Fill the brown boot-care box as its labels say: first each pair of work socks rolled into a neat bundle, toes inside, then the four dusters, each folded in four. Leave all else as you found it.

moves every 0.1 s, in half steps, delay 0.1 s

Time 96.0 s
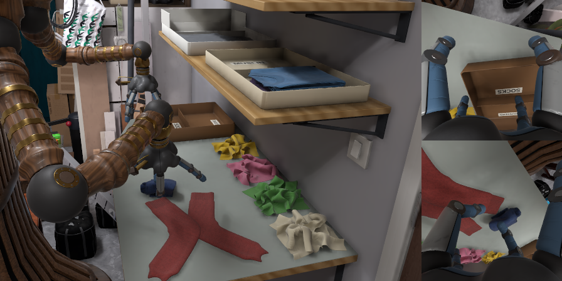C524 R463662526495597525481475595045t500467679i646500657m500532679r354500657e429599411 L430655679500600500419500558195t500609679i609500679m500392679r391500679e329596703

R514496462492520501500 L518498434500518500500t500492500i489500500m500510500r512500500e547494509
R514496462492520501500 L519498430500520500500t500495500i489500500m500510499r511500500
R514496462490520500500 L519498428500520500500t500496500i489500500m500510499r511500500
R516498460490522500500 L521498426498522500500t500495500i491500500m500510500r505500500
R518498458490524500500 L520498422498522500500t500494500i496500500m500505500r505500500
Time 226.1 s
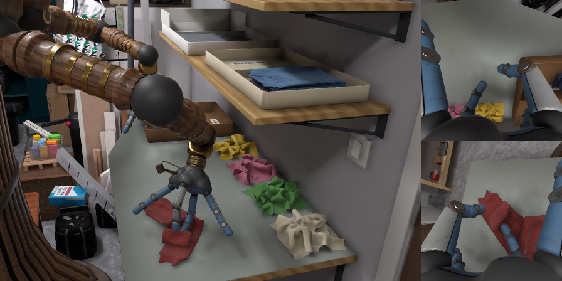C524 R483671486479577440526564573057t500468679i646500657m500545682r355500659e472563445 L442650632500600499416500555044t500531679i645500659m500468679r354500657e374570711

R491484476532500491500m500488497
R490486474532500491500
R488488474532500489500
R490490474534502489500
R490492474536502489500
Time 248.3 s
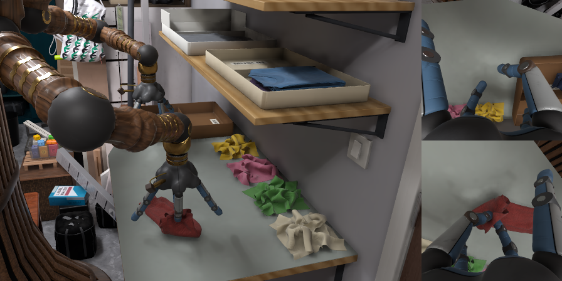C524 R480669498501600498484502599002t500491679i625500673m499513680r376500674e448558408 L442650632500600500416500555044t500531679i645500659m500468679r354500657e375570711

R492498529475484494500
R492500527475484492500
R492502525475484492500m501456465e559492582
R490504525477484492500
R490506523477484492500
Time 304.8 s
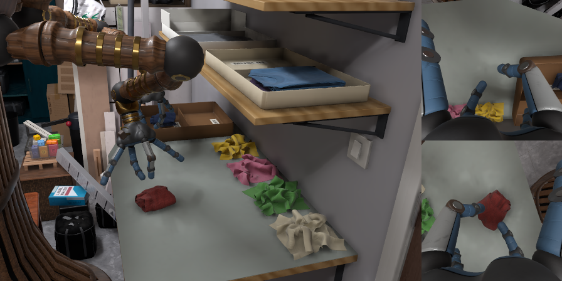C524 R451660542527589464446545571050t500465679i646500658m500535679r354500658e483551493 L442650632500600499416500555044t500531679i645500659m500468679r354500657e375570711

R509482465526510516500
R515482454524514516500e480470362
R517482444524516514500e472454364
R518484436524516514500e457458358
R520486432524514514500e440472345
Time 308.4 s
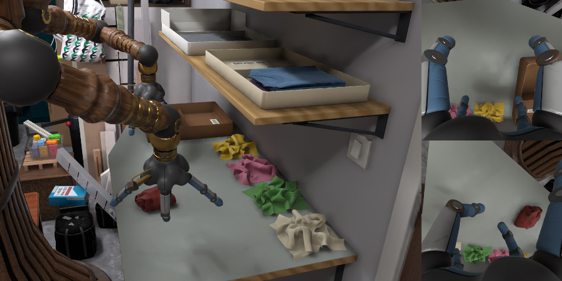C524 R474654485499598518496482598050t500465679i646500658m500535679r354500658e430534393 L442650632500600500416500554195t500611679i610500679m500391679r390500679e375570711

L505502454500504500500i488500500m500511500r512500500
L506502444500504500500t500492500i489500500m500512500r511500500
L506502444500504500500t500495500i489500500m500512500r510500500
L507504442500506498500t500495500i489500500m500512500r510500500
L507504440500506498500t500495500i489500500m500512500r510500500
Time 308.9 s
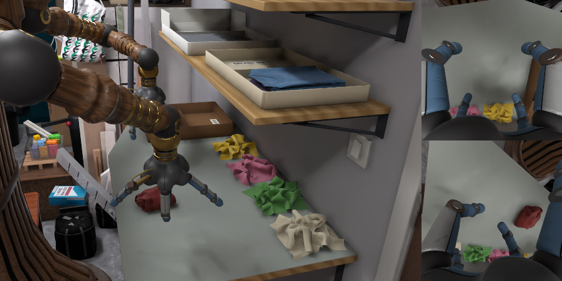C524 R474654485499598518496482598050t500465679i646500658m500535679r354500658e430534393 L445651619500600500418500557167t500594679i593500679m500408679r406500679e385574707

L508504436500504500500t500494500i489500500m500511500r510500500e564512465
L508506434500504500500t500493500i496500500m500505500r509500500
L508508430500506500500t500492500i496500500m500504500r504500500
L509508427498508500500t500492500i497500500r503500500
L509506425498506500500t500496501i486500500m500514500r511500500
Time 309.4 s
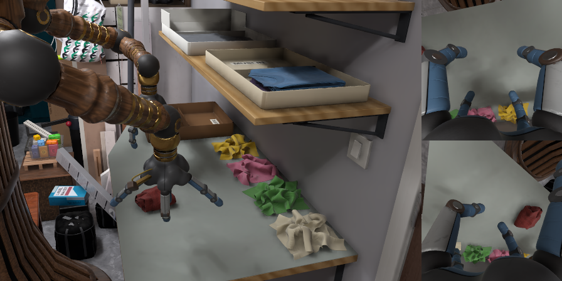C524 R474654485499598518496482598050t500465679i646500658m500535679r354500658e430534393 L447653600500600500421500562145t500584679i582500679m500419679r418500679e403578696

L510508423500506498500t500502500i498500500m500501500r502500500
L510510423500508498500t500501500i499500500m500501500r501500500e564514439
L510510421498506500500t500498500i505500500m500494500r496500500e560512438
L508508418498506500500t500497500
L509508416498506500500
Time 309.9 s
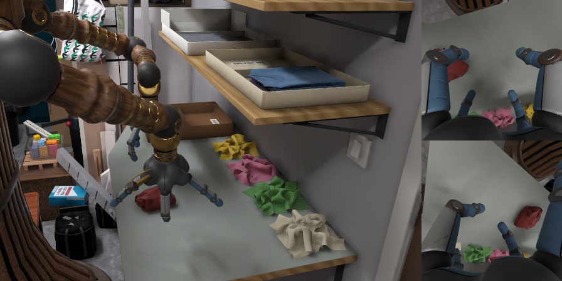C524 R474654485499598518496482598050t500465679i646500658m500535679r354500658e430534393 L451656578500600500425499566140t500581679i578500679m500422679r422500679e420583679

L511508417498506498500
L510510421498506498500
L509510427498506498500e540506433
L508512434500506500500
L507514442500506500500
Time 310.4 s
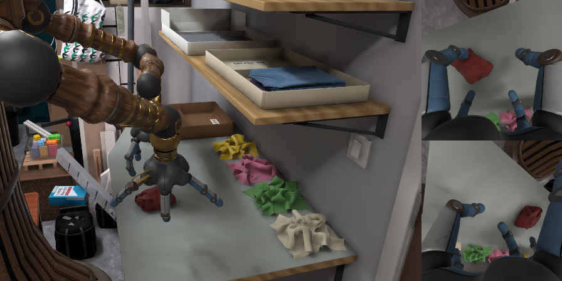C524 R474654485499598518496482598050t500465679i646500658m500535679r354500658e430534393 L454659555500600500429500571140t500580679i579500679m500421679r421500679e434587659

L505516450498504498500
R498498502 L504518460498504498500
L504524470
L504536476
L501542480e501516480
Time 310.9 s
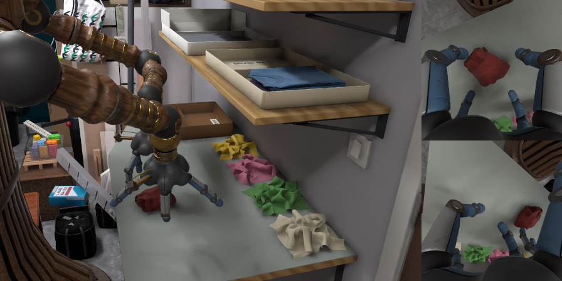C524 R474654485499598518496482598050t500465679i646500658m500535679r354500658e430534393 L456665543500600501432499573140t500580679i579500679m500421679r421500679e439590646

L500526490
hold
L498498502
hold
L498500502
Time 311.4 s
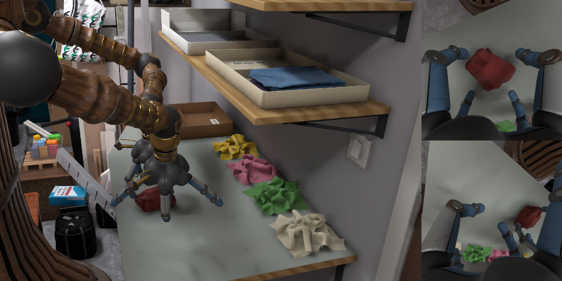C524 R474654485499598518496482598050t500465679i646500658m500535679r354500658e430534393 L456670541500600500432500573140t500580679i579500679m500421679r421500679e439593643

L498508502
L500514502
L500520502
L498522502
L498524502
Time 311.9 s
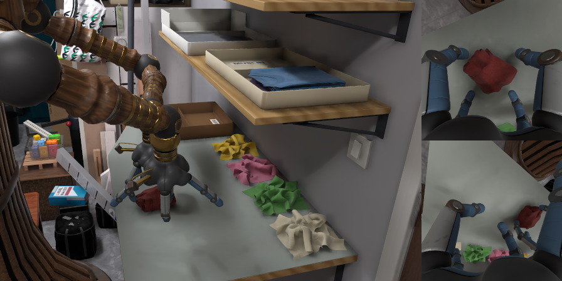C524 R474654485499598518496482598050t500465679i646500658m500535679r354500658e430534393 L457674541500600500432500573140t500580679i579500679m500421679r421500679e438594643

L500524502
L500520502
L500514502
L498508502
hold
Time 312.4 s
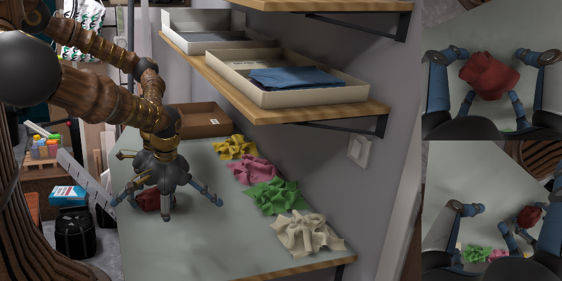C524 R474654485499598518496482598050t500465679i646500658m500535679r354500658e430534393 L457680541500600500432500573140t500580679i579500679m500421679r421500679e437597642

hold
Lt500497500i498500500m500502500r502500500
Lt500476500i483500499m500515500r517500499
Lt500488504m500506503
Lt500489504i485500499m500506503r515500499
Lt500489504i490500500m500507503r510500500
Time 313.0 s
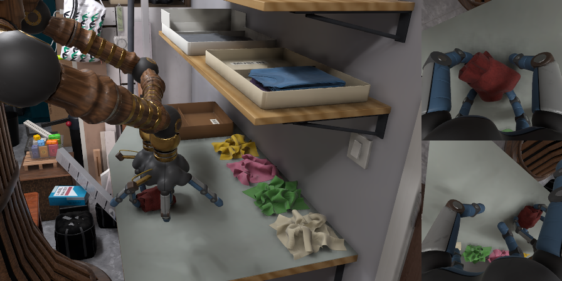C524 R474654485499598518496482598050t500465679i646500658m500535679r354500658e430534393 L457680541500600500432500573116t500565682i565500678m500429681r435500679e437597642

Lt500484501m500507502
Lt500481499m500508502
Lt500480498m500509501
Lt500481497m500510501
Lt500481497m500511500
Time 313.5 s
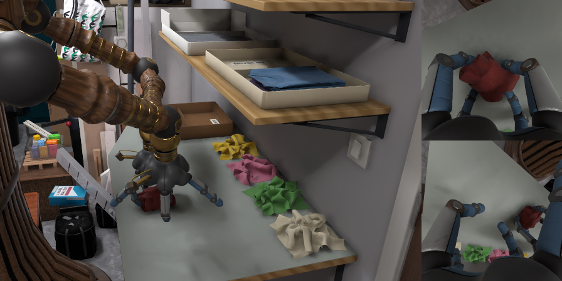C524 R474654485499598518496482598050t500465679i646500658m500535679r354500658e430534393 L457680541500600500432500573083t500541683i558500679m500438684r442500679e437597642

Lt500485496m500511500
Lt500490498m500512500
Lm500512499
Lm500512499
Lm500512498
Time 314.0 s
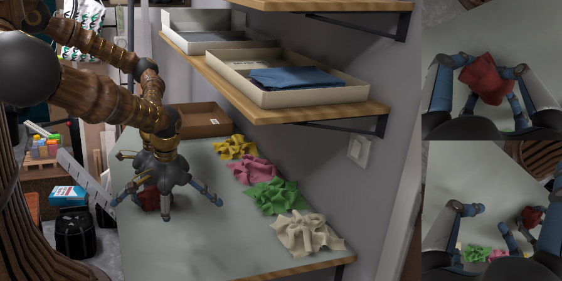C524 R474654485499598518496482598050t500465679i646500658m500535679r354500658e430534393 L457680541500600500432500573049t500523679i558500679m500454684r442500679e437597642

L498496502m500512498
L499484504m500512497
L499472506m500512497e507482505
L499466510m500512497
L498462512m500509498
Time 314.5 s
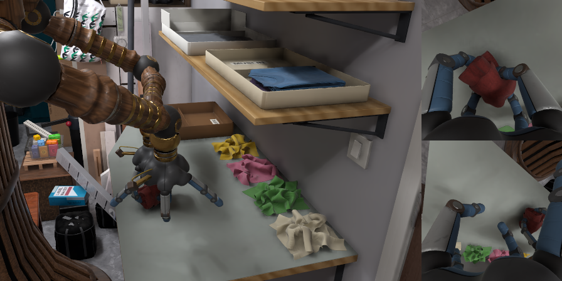C524 R474654485499598518496482598050t500465679i646500658m500535679r354500658e430534393 L457676542500600500432500573033t500523679i558500679m500470681r442500679e437595643

L498460516500496500500
L497460518500492500500
L497462522500490500500
L496466524500490500500
L494470523500492500500e499486520
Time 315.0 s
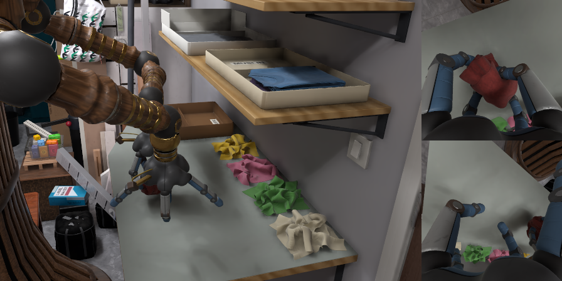C524 R474654485499598518496482598050t500465679i646500658m500535679r354500658e430534393 L457665546501600500427501569028t500523679i558500679m500476680r442500679e437592648

L495476521500494500500e499486518
L498486514500496502500
hold
hold
hold
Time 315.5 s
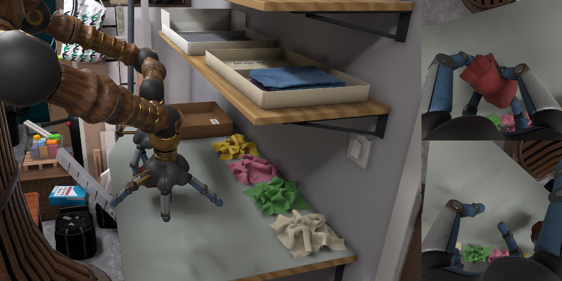C524 R474654485499598518496482598050t500465679i646500658m500535679r354500658e430534393 L457661550500600500425500566028t500523679i558500679m500476680r442500679e436590652

hold
hold
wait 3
L494494523500502498500
L491490547501504496500
L491488557501506496500
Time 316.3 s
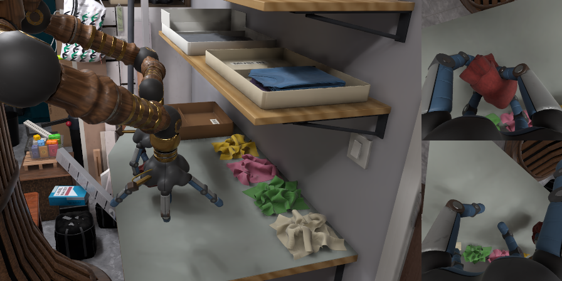C524 R474654485499598518496482598050t500465679i646500658m500535679r354500658e430534393 L456661553501600500426501567028t500523679i558500679m500476680r442500679e436589654

L489490557500506498500
L492490555502506498500e481480546
L492490555503508496500e481476546
L491490557503508496500
L491490561503506496500
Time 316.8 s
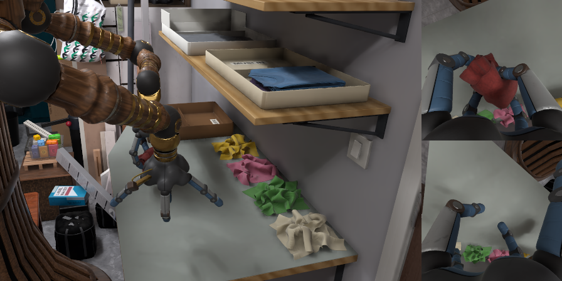C524 R474654485499598518496482598050t500465679i646500658m500535679r354500658e430534393 L454658569504600501430502572028t500523679i558500679m500476680r442500679e429585668

L492490566503506496500
L492490568500508498500
L490490567500508498500e460472553
L492492570503508496500
L491494573503508496500
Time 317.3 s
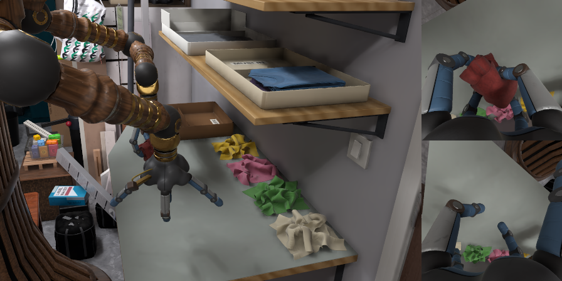C524 R474654485499598518496482598050t500465679i646500658m500535679r354500658e430534393 L453656587508600501436504577028t500523679i558500679m500476680r442500679e418579684

L491496573503508496500
L492498578503510496500
L492500580503510496500e440466552
L492498582503512496500e440460548
L492498582503512496500
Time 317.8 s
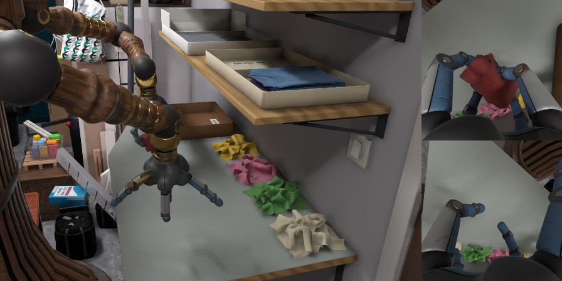C524 R474654485499598518496482598050t500465679i646500658m500535679r354500658e430534393 L451655608512599502444505582027t500523679i558500679m500476680r442500679e402572699

L494498582505512497500
L493498584505512497500
L495500584502512498500
L495500584503512496500
L494498582503512496500e438462525
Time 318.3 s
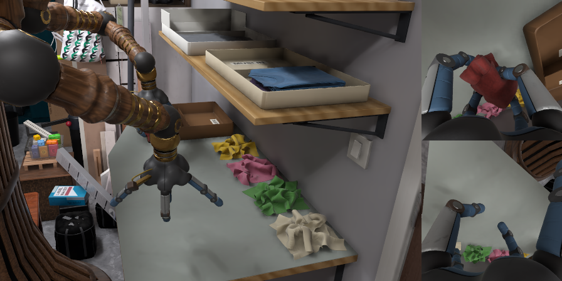C524 R474654485499598518496482598050t500465679i646500658m500535679r354500658e430534393 L450655632515599503454504589027t500523679i558500679m500476680r442500679e382562711

L496498582505512497500e444458522
L498498581505512497500e444460520
L496500578503512496500
L497500576503512496500
L497498574503512496500
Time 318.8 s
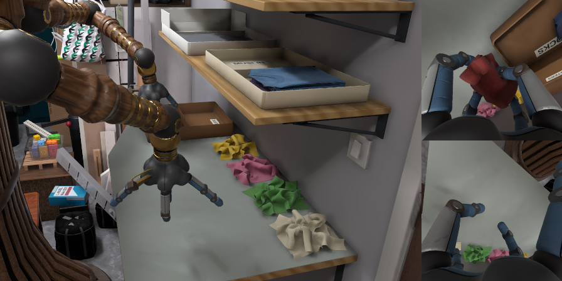C524 R474654485499598518496482598050t500465679i646500658m500535679r354500658e430534393 L450655654519598504466503594027t500523679i558500679m500476680r442500679e365551717

L497498574502512498500
L497500576502510500500
L497502576502508500500
L497506574502508502500e484476502
L499508573502508502500
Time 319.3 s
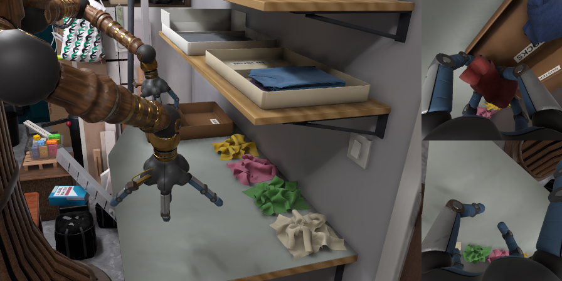C524 R474654485499598518496482598050t500465679i646500658m500535679r354500658e430534393 L449656676519598504475501597027t500523679i558500679m500476680r442500679e353545719

L500510567502508502500
L500512557502508502500
L503514545502508502500
L507518531501506506500
L509526520500504512500
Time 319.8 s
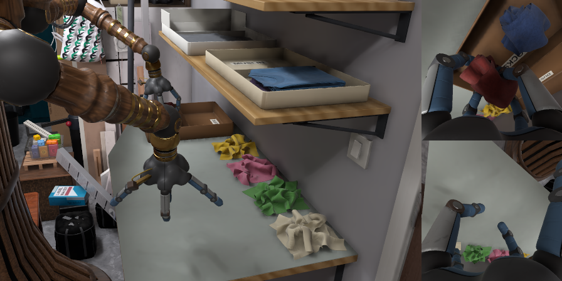C524 R474654485499598518496482598050t500465679i646500658m500535679r354500658e430534393 L450660692517599503483500599027t500523679i558500679m500476680r442500679e350542719

L512540512497502518500
L513548508497500518500e568524492
L508532503498500512500
L500508500
hold
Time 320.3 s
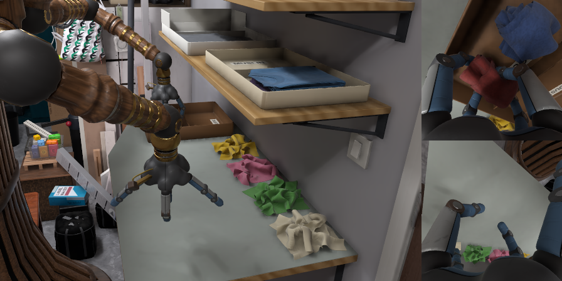C524 R474654485499598517496482598050t500465679i646500658m500535679r354500658e430534393 L453670695503600500485500599027t500523679i558500679m500476680r442500679e363546717

hold
hold
hold
L502500498
hold
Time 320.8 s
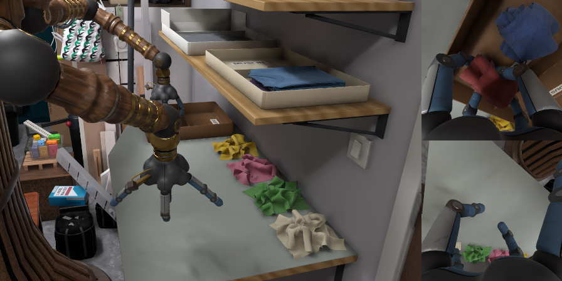C524 R474654485499598518496482598050t500465679i646500658m500535679r354500658e430534393 L453670695504600501485500599027t500523679i558500679m500476680r442500679e363546717

L500498498
hold
hold
L496504497
L495512495500500502500
L495516493499500504500
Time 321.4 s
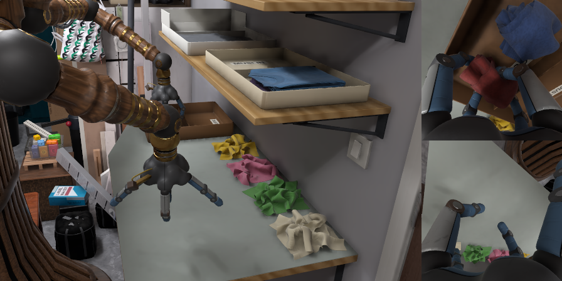C524 R474654485499598518496482598050t500465679i646500658m500535679r354500658e430534393 L453671694503600501485500599027t500523679i558500679m500476680r442500679e363547717

L497516493499500504500
L497516491
L498516490500500502500
L500516490
L500516488
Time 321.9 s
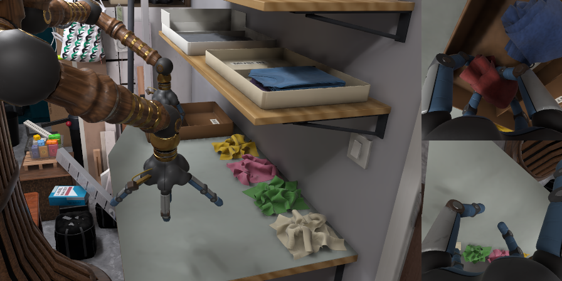C524 R474654485499598518496482598050t500465679i646500658m500535679r354500658e430534393 L452676692500600500485500599027t500523679i558500679m500476680r442500679e366550717

L498514488
L498510490
hold
L498500498
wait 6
Lt500509498i507500500m500493500r493500500
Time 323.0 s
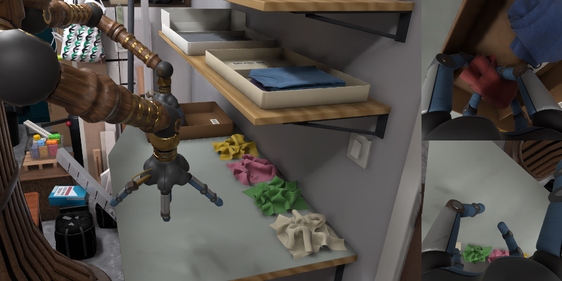C524 R474654485499598518496482598050t500465679i646500658m500535679r354500658e430534393 L453679690500600500485500599027t500523679i558500679m500476679r442500679e367553716

hold
Lt500509497m500493499
Lt500514500i504500500m500493499
L496498499t500516501i505500500m500493499
Lt500519502i506500501m500493499
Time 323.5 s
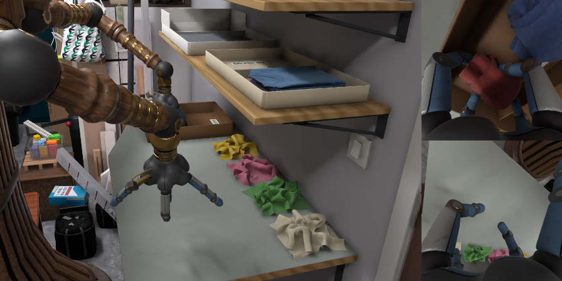C524 R474654485499598518496482598050t500465679i646500658m500535679r354500658e430534393 L453679690500600500485500599050t500538677i564500679m500468678r436500679e367553716

Lt500519501m500492500
Lm500490500
Li499500500m500489501
Li496500500m500489501
Lm500489501
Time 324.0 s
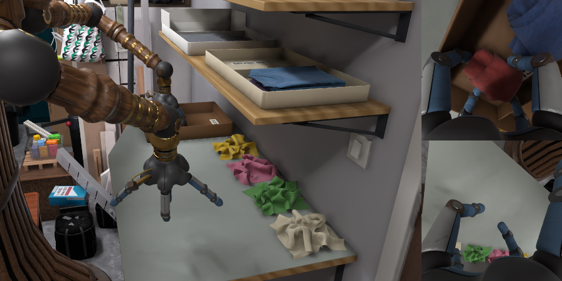C524 R474654485499598518496482598050t500465679i646500658m500535679r354500658e430534393 L452679690500600500485500599085t500560679i568500679m500455678r436500679e367553716

Li497500499
hold
hold
hold
L498490500
L498482500
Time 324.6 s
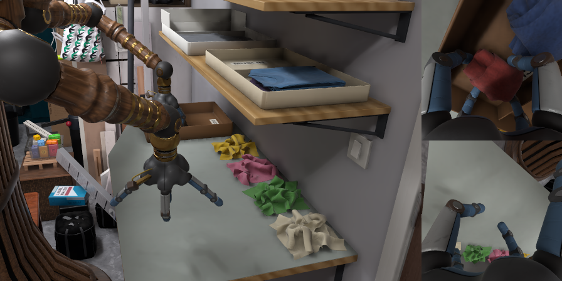C524 R474654485499598518496482598050t500465679i646500658m500535679r354500658e430534393 L452679690500600500485500599094t500560679i564500679m500446679r436500679e367553716

L498476500
L500474500e504482501
L500472498e504480501
L498472498500500498500e498482502
L496472497501500496500
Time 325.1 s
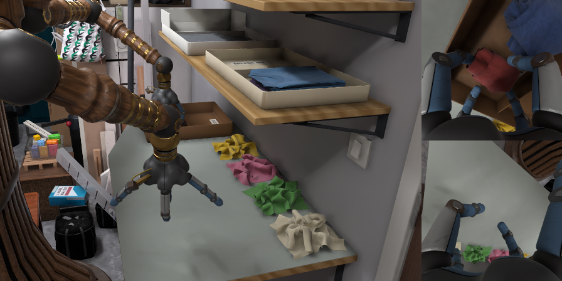C524 R474654485499598518496482598050t500465679i646500658m500535679r354500658e430534393 L452673690500600500485500599094t500560679i564500679m500446679r436500679e366549717

L494470497501500494500
L492472497501500492500
L492474499501500492500
L494478499501500494500
L494482497501500494500
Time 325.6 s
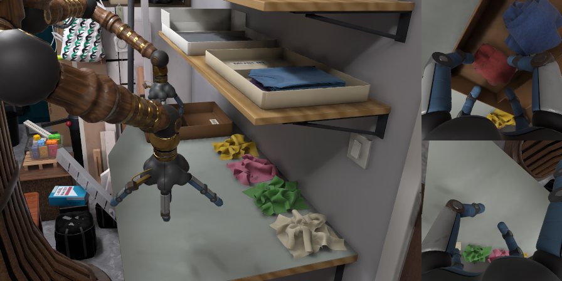C524 R474654485499598518496482598050t500465679i646500658m500535679r354500658e430534393 L451665690506600501485500599094t500560679i564500679m500446679r436500679e360544718

L496488497
hold
hold
hold
L495498518t500495500i495500500r505500500
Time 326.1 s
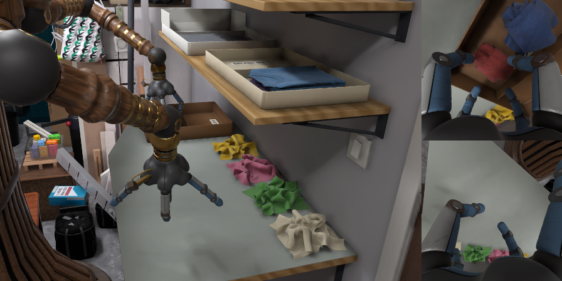C524 R474654485499598518496482598050t500465679i646500658m500535679r354500658e430534393 L451663689509600502485500599094t500560679i564500679m500446679r436500679e358543718

L493496535e491492503
L491494545r505500500
L491494549500500498500i495500500r505500500
L490496553i495500500r505500500
L490496555
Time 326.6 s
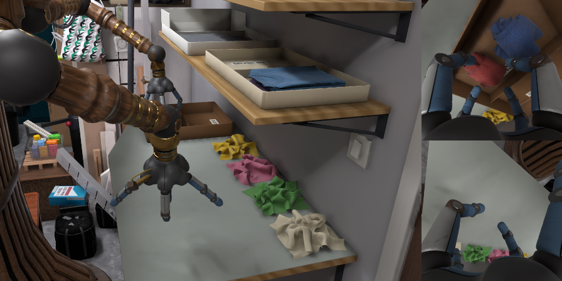C524 R474654485499598518496482598050t500465679i646500658m500535679r354500658e430534393 L450662700510600502485500599090t500555679i559500679m500446679r442500679e354541718

L489498557t500496499i496500499m500505499r504500499e484500500
L489500561t500500501i498500500m500499500r501500500e490500500
L489500561t500501500m500499500e490502500
L489500557e496504501
L490502551
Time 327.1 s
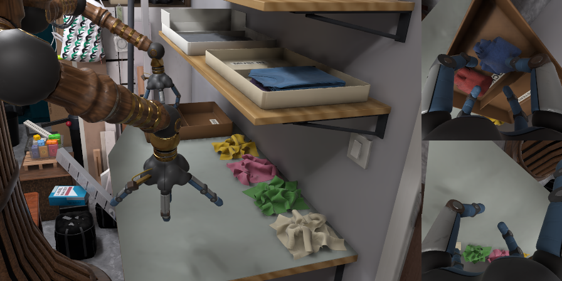C524 R474654485499598518496482598050t500465679i646500658m500535679r354500658e430534393 L447662717509600501485500599089t500555679i555500678m500446679r445500679e349541719

L491504547
L491504543
L492504537500498502500
L495502521
L497498506502500500500
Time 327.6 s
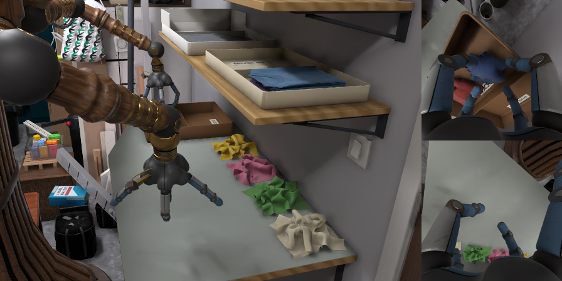C524 R474654485499598518496482598050t500465679i646500658m500535679r354500658e430534393 L445664729509600501484500599090t500555679i555500679m500446679r445500679e347544719

hold
hold
hold
hold
Lt500491504i493500502m500507502r507500502
hold
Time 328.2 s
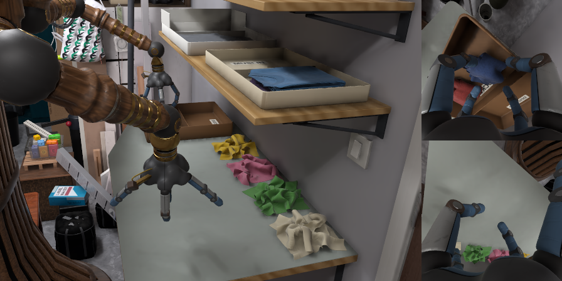C524 R474654485499598518496482598050t500465679i646500658m500535679r354500658e430534393 L445664730509600502484500599090t500555679i554500679m500446679r445500679e347544719

Lt500491504i493500502m500507502r507500502
Lt500490503i493500502m500507502r507500502
Lt500490502i493500501m500507501r507500501
Lt500487500i493500501m500507501r507500501
Lt500483497i493500501m500507501r507500501
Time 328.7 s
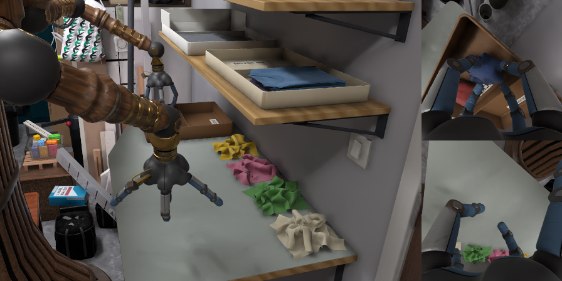C524 R474654485499598518496482598050t500465679i646500658m500535679r354500658e430534393 L445664730509600502484500599063t500539685i544500682m500456682r455500682e347544719

Lt500481496i493500501m500507501r507500501
L498498498t500483495i493500501m500507501r507500501
Li492500500m500507501r508500500
Li491500499m500508500r510500499
Li489500498m500510499r511500498
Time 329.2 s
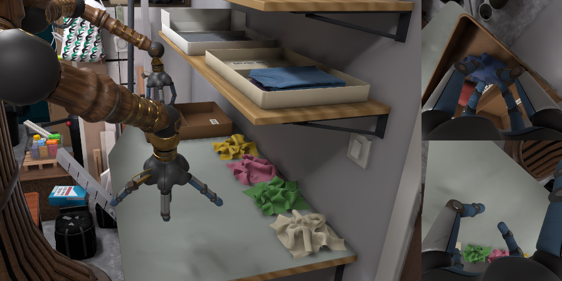C524 R474654485499598518496482598050t500465679i646500658m500535679r354500658e430534393 L445664730509600502484500599031t500516679i534500683m500466684r466500683e347544719

Li489500497m500511497r511500497
L498504498500500502500i489500497m500512497r512500497
L499512496499500504500i491500497m500512496
L499516494499500504500r506500498e522506499
L499514492499500504500
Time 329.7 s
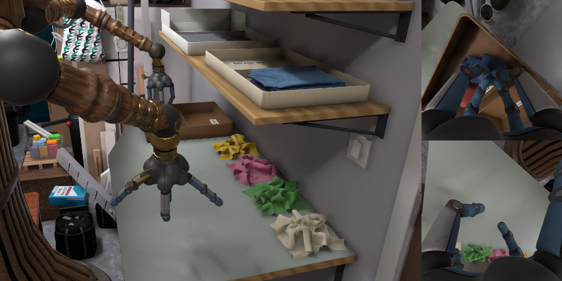C524 R474654485499598518496482598050t500465679i646500658m500535679r354500658e430534393 L445666729507600501484500599014t500515679i519500679m500482680r481500680e348545719

L499514492499500506500i499500500
L498516490499500506500
L498518488499500504500
L498518486499500504500
L500514484499500504500
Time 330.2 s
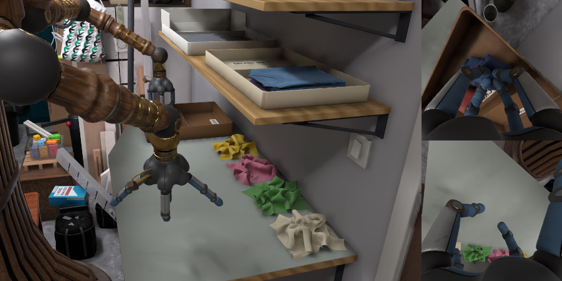C524 R474654485499598518496482598050t500465679i646500658m500535679r354500658e430534393 L445671727502600500484500599011t500515679i517500679m500485679r483500679e353547718

L503508482
L503502478
L504500474
L504500472e518498499
L504500474
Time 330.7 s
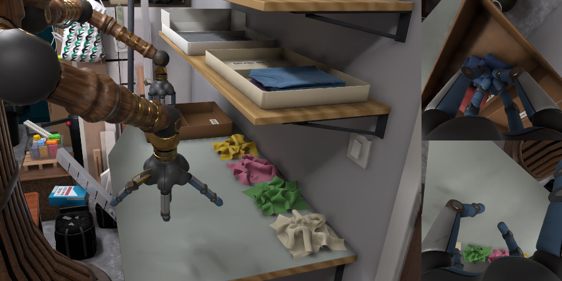C524 R474654485499598518496482598050t500465679i646500658m500535679r354500658e430534393 L446673721501600500484500599010t500515679i517500679m500485679r483500679e355549718

L506500477
L503500478
L503498480
L503498482
L503498482
